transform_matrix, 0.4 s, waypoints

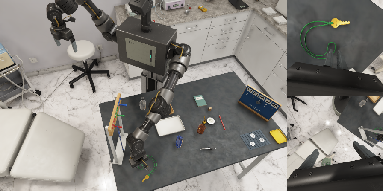R 425 -314 1470, 0 0 -100, 0 100 0, 110. L 661 251 894, 0 0 -100, 83 -56 0, 13. Base. Camera 1079 510 2227, -55 -29 -78, -45 89 -1
right matrix: -1.000 0.000 0.000 0.425 0.000 1.000 0.000 -0.314 0.000 0.000 -1.000 1.470; gripper: 0.110
left matrix: 0.564 0.826 -0.002 0.661 0.826 -0.564 -0.004 0.251 -0.005 0.001 -1.000 0.894; gripper: 0.013
base: 0.000 0.000 0.000

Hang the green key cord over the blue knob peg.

left matrix: 0.549 0.836 0.002 0.662 0.836 -0.549 -0.003 0.254 -0.001 0.003 -1.000 0.868
